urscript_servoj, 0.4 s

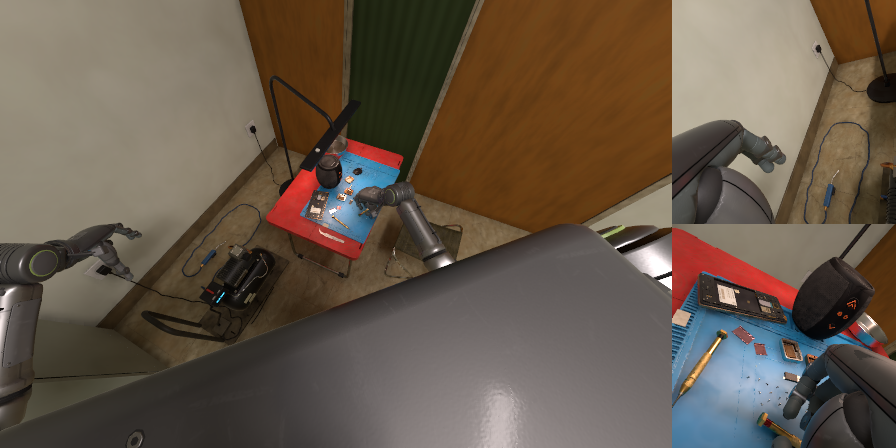R joints 7 16 93 27 -65 -17, 588 -319 14, 0 0 -100, 95 32 0, 9, tips 21 37 128, 21 75 129, 7 52 89, -12 48 79, -26 47 71. L joints 8 43 115 36 -80 19, 568 452 201, 0 0 -100, -100 0 0, 114, tips 18 13 147, 28 -124 148, 8 -124 149, -12 -48 78, -26 -47 71. Torso joints 531. Camera 118 -22 804, 49 -18 -85, -33 -94 0
servoj([0.1272, 0.2774, 1.6291, 0.4627, -1.1277, -0.3017]) # right
rq_move(236) # right
set_thumb([0.021, 0.037, 0.128]) # right
set_index([0.021, 0.075, 0.129]) # right
set_middle([0.007, 0.052, 0.089]) # right
set_ring([-0.012, 0.048, 0.079]) # right
set_little([-0.026, 0.047, 0.071]) # right
servoj([0.1372, 0.7434, 1.9984, 0.6204, -1.3934, 0.3279]) # left
rq_move(0) # left
set_thumb([0.018, 0.013, 0.147]) # left
set_index([0.028, -0.124, 0.148]) # left
set_middle([0.008, -0.124, 0.149]) # left
set_ring([-0.012, -0.048, 0.078]) # left
set_little([-0.026, -0.047, 0.071]) # left
set_torso([0.531])

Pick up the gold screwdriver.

servoj([0.1261, 0.2711, 1.6032, 0.4624, -1.1037, -0.3156]) # right
rq_move(235) # right
set_index([0.021, 0.075, 0.130]) # right
set_middle([0.007, 0.052, 0.088]) # right
set_little([-0.025, 0.047, 0.071]) # right
set_little([-0.025, -0.047, 0.071]) # left
